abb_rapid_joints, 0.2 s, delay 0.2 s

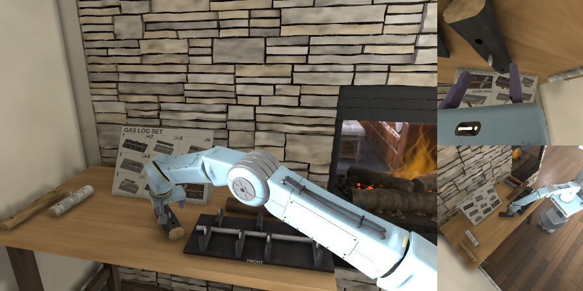R joints 0 65 -10 45 -18 57 13, 828 -78 87, 35 -21 -91, 50 87 -1, 72. Torso joints 488. Base. Camera 189 520 615, 52 -78 -33, -84 -55 -2
MoveAbsJ [-0.4,65.3,-10.4,44.9,-17.5,57.3,13.5], vmax, fine, tool0;
g_MoveTo 71.8;
Set_torso [488.3];
Set_base [0.0,0.0,0.0];

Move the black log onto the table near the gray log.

MoveAbsJ [0.8,70.7,-9.9,38.5,-17.2,58.0,12.9], vmax, fine, tool0;
Set_base [-0.2,-0.1,0.0];
